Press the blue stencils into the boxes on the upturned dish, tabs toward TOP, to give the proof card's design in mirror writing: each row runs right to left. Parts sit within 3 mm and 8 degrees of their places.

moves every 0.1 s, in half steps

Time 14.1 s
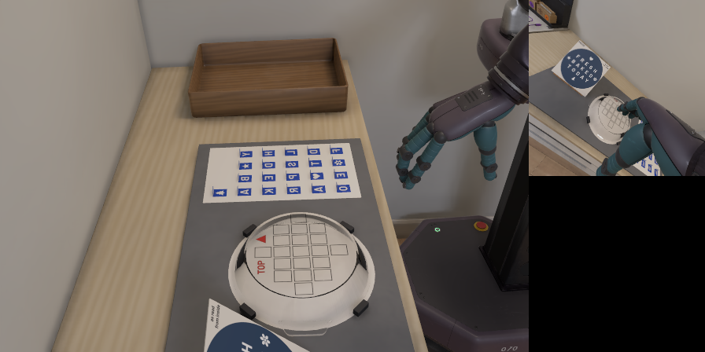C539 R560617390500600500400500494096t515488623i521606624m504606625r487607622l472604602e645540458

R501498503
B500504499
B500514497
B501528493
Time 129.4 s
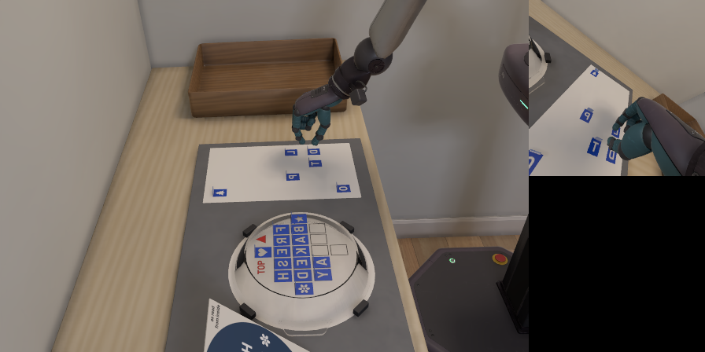C539 R517669489493600501401493510004t515533624i516561625m506543574r490540566l479539559e582538481

R505550555
R503548528
R502538509
R501528502
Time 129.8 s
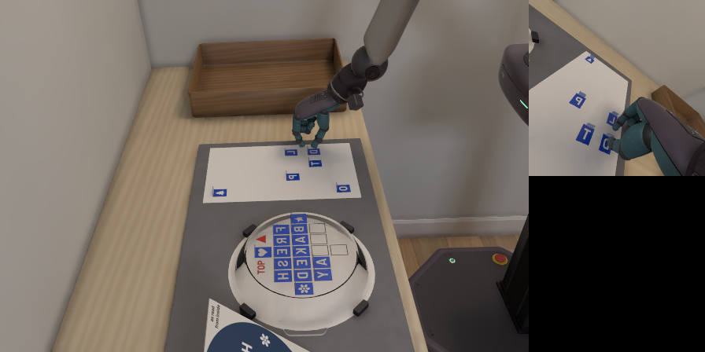C539 R518678496493600501401493510004t515533624i516561625m506543574r490540566l479539559e576545488

hold
hold
hold
Rt500505500i501496500
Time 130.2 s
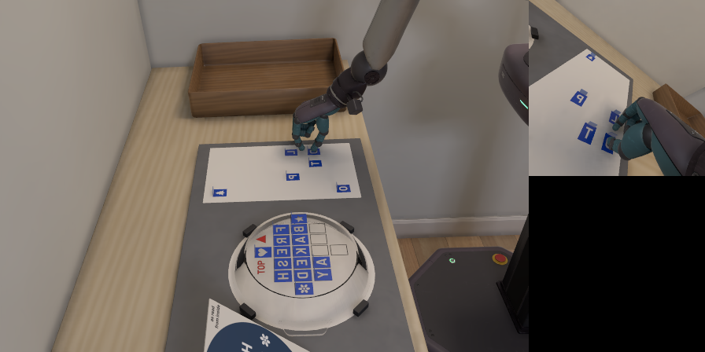C539 R518679496493600501401493511004t515533624i516560625m506543574r490540566l479539559e575546488

hold
Rt500505500i501496500
Rt500504500i500496500
Rt500504500i500496500
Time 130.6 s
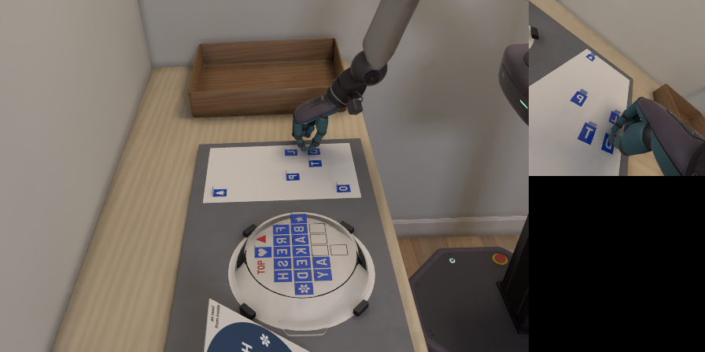C539 R518679496493600501401493511000t515539624i516555625m506543574r490540566l479539559e575546488

Rt500504500i500496500
R502496500t500502499i500499499
R502480500t500506498i501495498m500500498r500500498l500500499
R503460497t500507497i501494497m500500497r500500497l500500497
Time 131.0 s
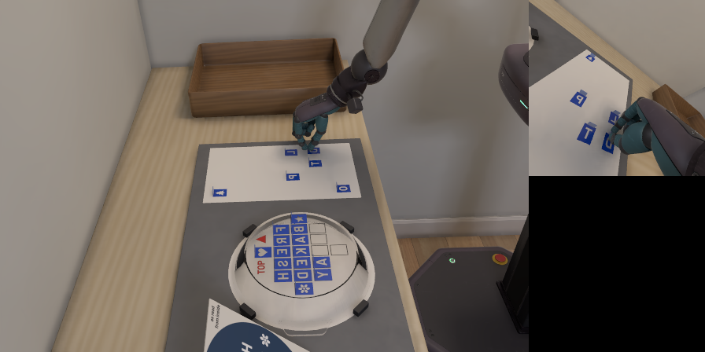C539 R518678496493600501401493511000t515541624i516554625m506543573r490540565l479539558e575546488

R502440476i501493498m500500497r500500497
R501434449m500500497r500500497l501501498
R497440415t501505498m500500497r500500497l501501498
R495450389t501506498i501494498m500500497r500500497l500501498
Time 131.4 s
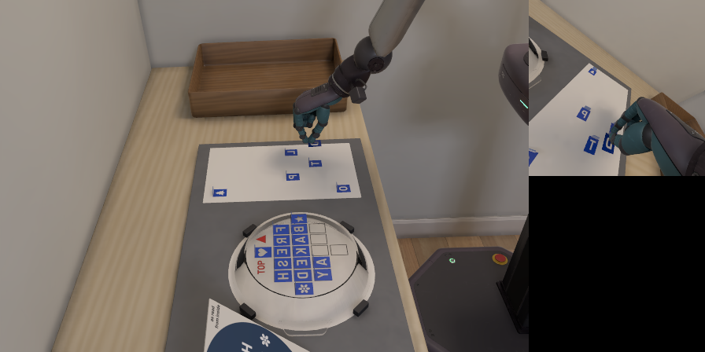C539 R517667487493600501401493511000t515541624i516553625m506543569r490540561l479540555e582538481

R494462375m500500497r500500497l500500498
R495470371
R496476369m500501498r500501498l500501498
R496482369
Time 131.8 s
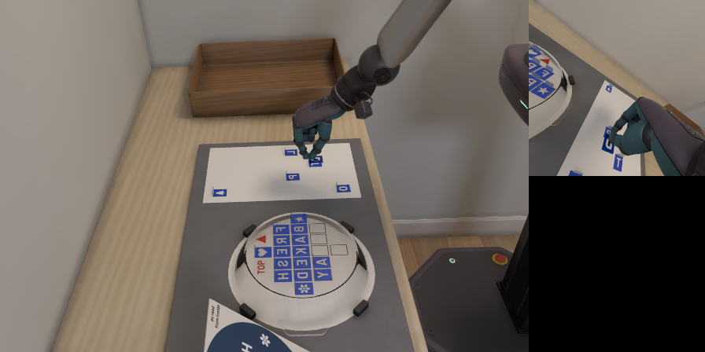C539 R516662464493600501401493511000t515541624i516553625m506544566r490540558l478541553e590536460

R496486369
R496488369502502500500m500500499r500502499
R496490369
R496492367
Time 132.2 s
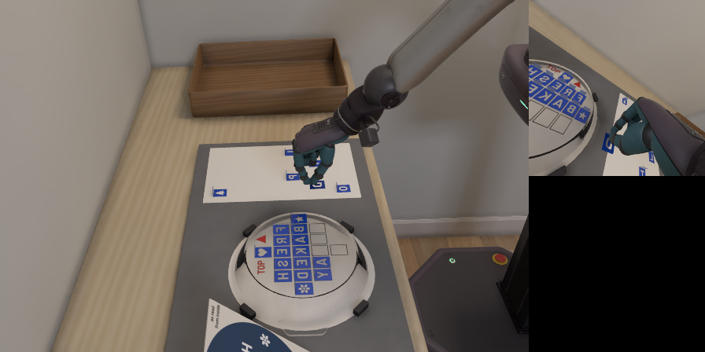C539 R515661441493600501401493512000t515541624i516553625m506544565r490542557l478542552e601542436

R496496367
R496498369
R496502377
R497504390
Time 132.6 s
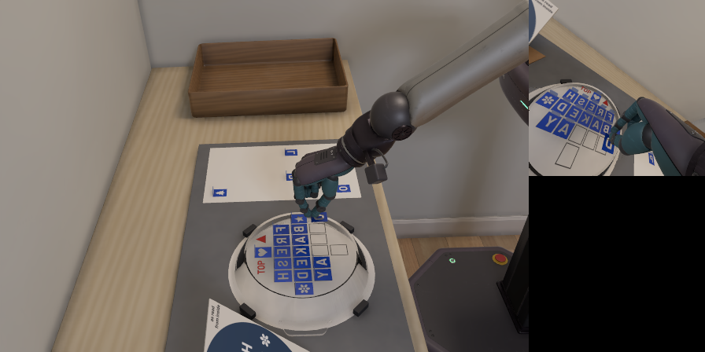C539 R514661418493600502401493511000t515541624i516553625m506544565r490542557l478542552e613555417

R497512413
R498520435
R499524465498500501500
R501524486
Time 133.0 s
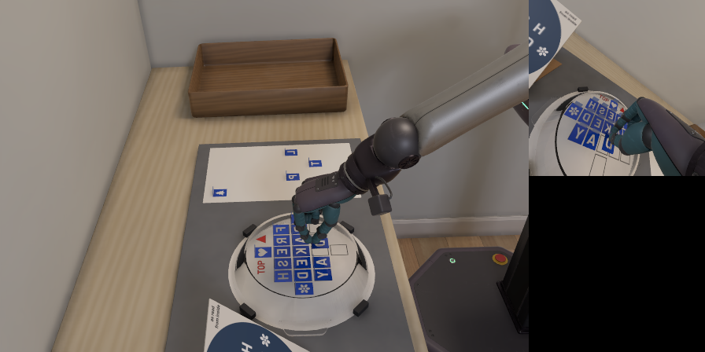C539 R513664407493600501401493511000t515541624i516553625m506544565r490542557l478542552e618565410

R502516499
R503508503500500500500
hold
R501498502
hold
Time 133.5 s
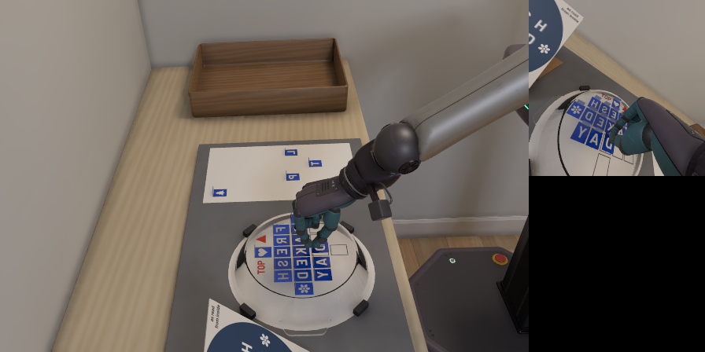C539 R513666407493600501401493511000t515541624i516553625m506544565r490542557l478542552e618566410

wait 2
R501504502
R501510502
R501516502
R502514500
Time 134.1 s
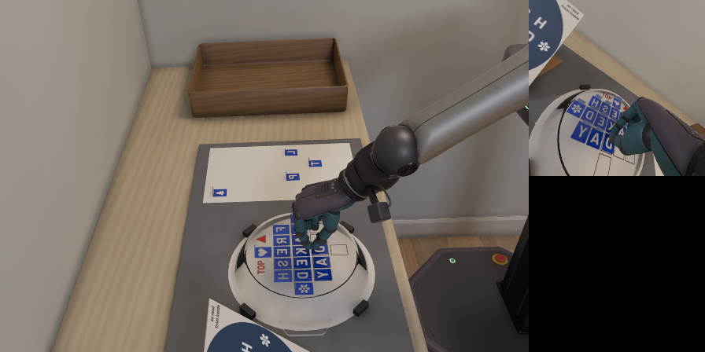C539 R513668407493600501401493511000t515541624i516553625m506544565r490542557l478542552e617567409

R502510500
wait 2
Rt502504499i501496499
Rt500501500i500499500
Rt500499500i500501500
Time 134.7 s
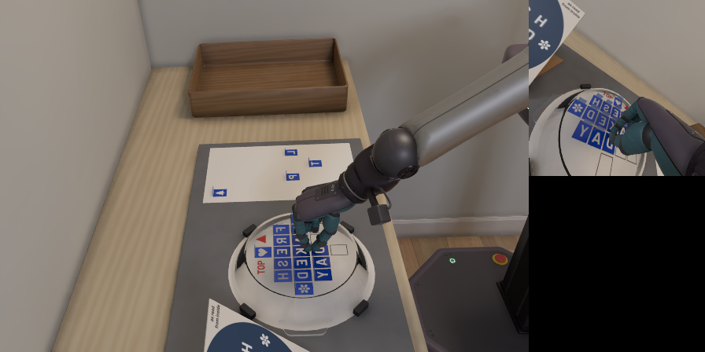C539 R513668407493600501401493511000t514541624i516553626m506544565r490542557l478542552e617568409

R501500502t500496500i499503500
R503484503t500494500i499505499
R504466507t500492501i499506500m500499503r500499504l500499502
R511454530m500498504l501497503
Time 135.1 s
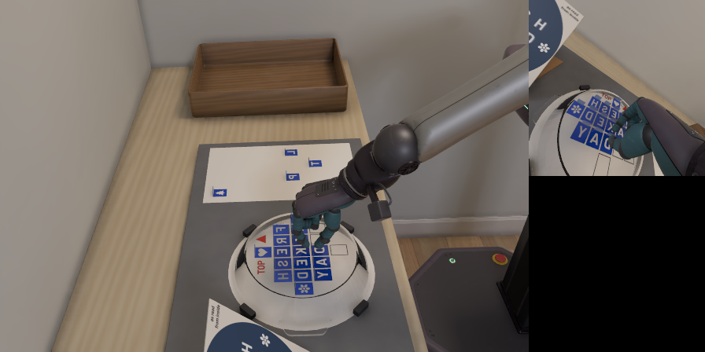C539 R513665407493600501401493511002t514534624i516559625m506544567r490542559l478541553e617566410

R522458561500498500500t501497500m500497505l500499503
R532474595m500500505r500500502l500500502
R537486615i500501500r500500502l500500502
R541498624m500502503
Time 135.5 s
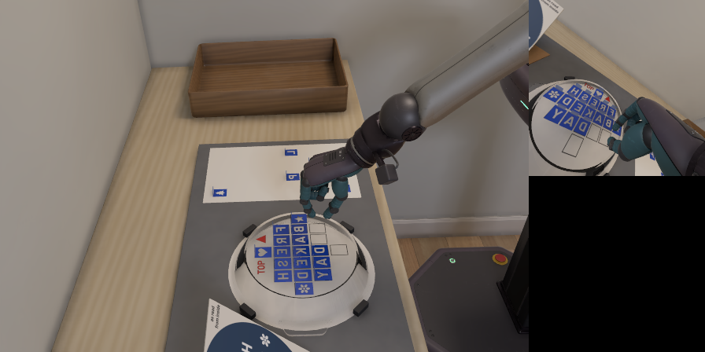C539 R518661423493600501401493511004t515533624i516560625m506543572r490541562l478540556e615553418

R541504624r500500502l500500502
R543512624m500500502
R541518624r500500502l500500502
R541528622
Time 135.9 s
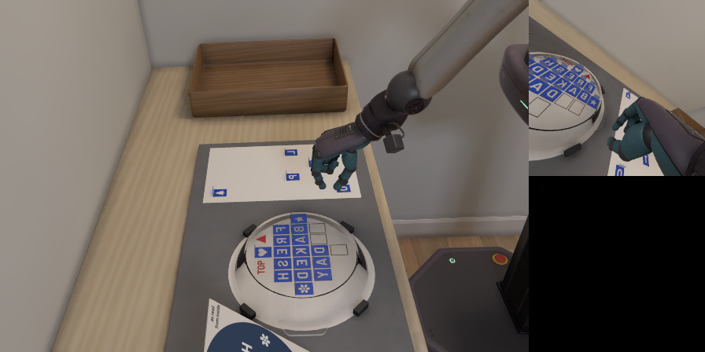C539 R525664445493600501401493511004t515533624i516561625m507543574r490541565l478540559e605541434

R539536615r500499501l501500501
R534548595r500499501l501500501
R527558573
R516560543
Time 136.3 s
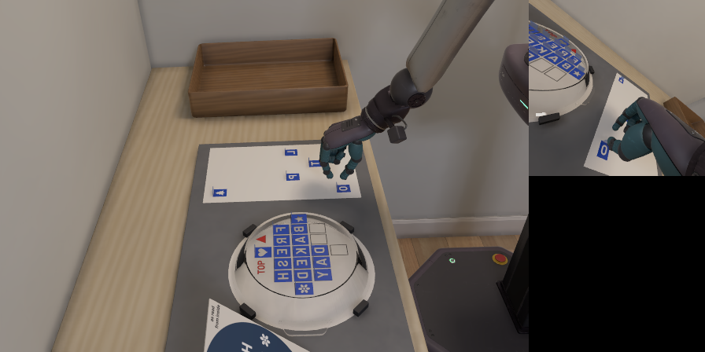C539 R531672460493600501401493511004t515533624i516561625m507543574r490540566l479539560e592540449

R509552521
R502538507
R503526503
hold
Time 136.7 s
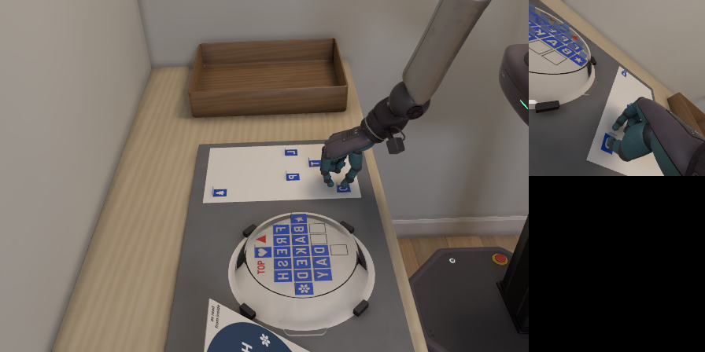C539 R531679462493600501401493511004t515533624i516561625m507543574r490540566l479539560e586546449

hold
hold
Rt500503500i501496500
hold
Rt500503500i500495500
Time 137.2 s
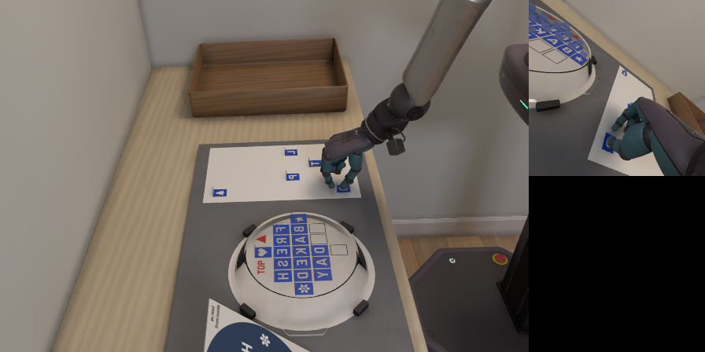C539 R531680462493600501401493511001t515535624i516558625m507543574r490540566l479539560e585546449

Rt500503500i500496500
Ri500495500
Rt500503501i501495500
Rt499503501i500499500
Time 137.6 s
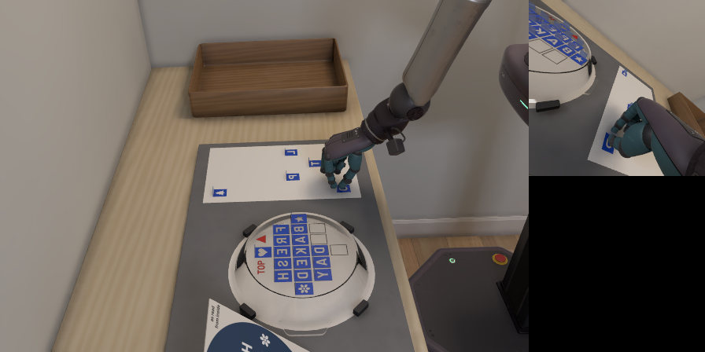C539 R531680462493600501401493511000t515538624i516554626m507543574r490540566l479539560e586546449

R501500502t500504500
R501496502t500502499i500496499
R501480502t501506498i501493498m500500498r500500499l500500499
R500458498t501508497i502492497m500500497r500500497l500500497
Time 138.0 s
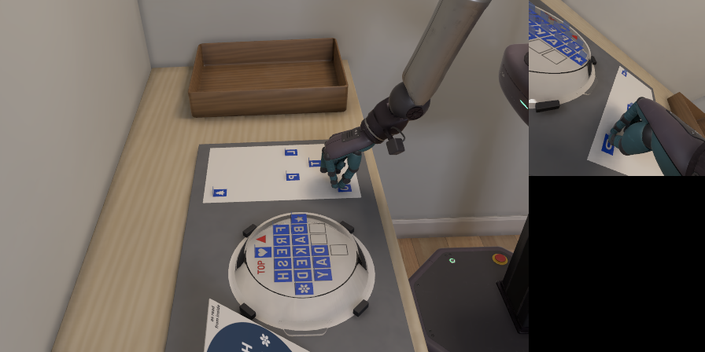C539 R531679462493600501401493511000t515539625i517551626m507543574r490540566l479539560e586545449

R494438482t501509497m500500497
R489428462m500500497r500500497l501500497
R475430434t500507498m500500497r500500497
R467440409i500492497m500500497l500500498
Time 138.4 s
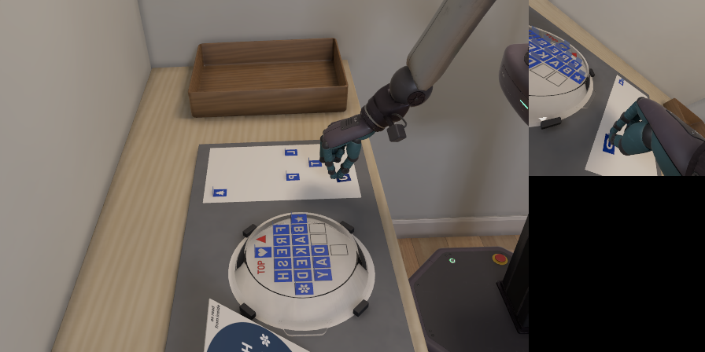C539 R529668456493600501401493511000t515540624i518551626m507543570r491540562l479539556e596538447

R461456391m500500497r500500497l500500498
R459468384500502500500
R458480382t501507498m500500497r499501498l500501498
R458486380
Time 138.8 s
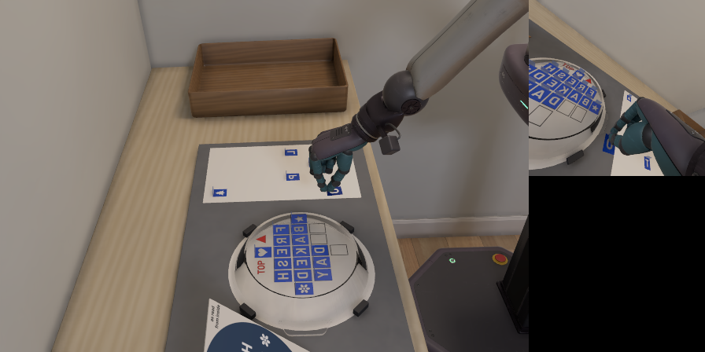C539 R522661436494600501401494511000t515540624i517551625m507543566r490540559l479540554e608543430

R460494387
R464500398500500502500m500501499r500501499l500501499
R473512421
R479520443
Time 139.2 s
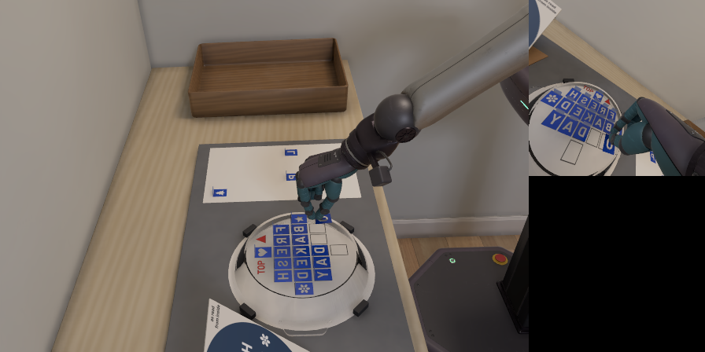C539 R515661418493600501401493512000t515540624i517551625m507544564r490541558l478541552e615557415

R489526468
R497524487
R502516499
hold
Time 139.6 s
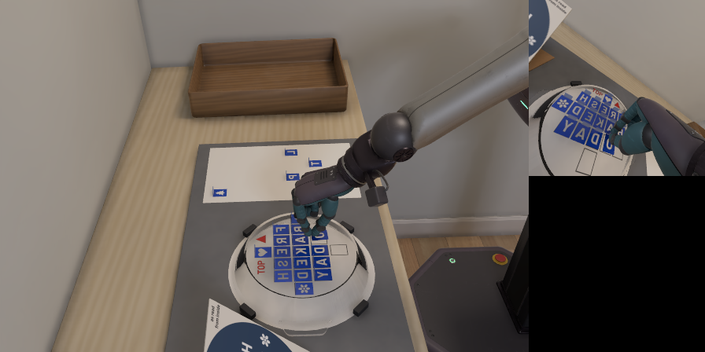C539 R513666413493600501401493512000t515540624i517551625m507544564r490542557l478541552e615562412

hold
hold
R499504504500506500500
R499510504500510500500
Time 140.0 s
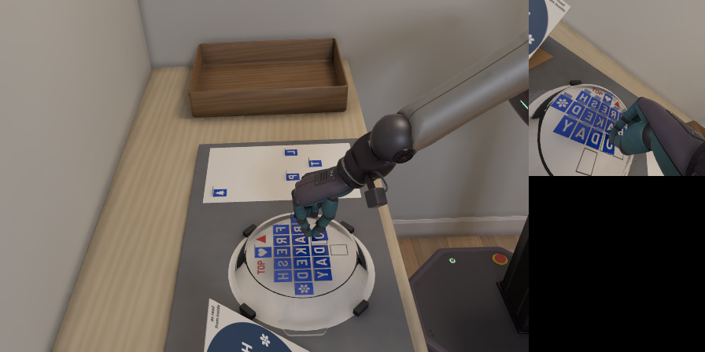C539 R513666414493600501401493513000t515540624i517551625m507544564r490542557l478541552e615563412

R500514502500510500500
R500514502
hold
hold
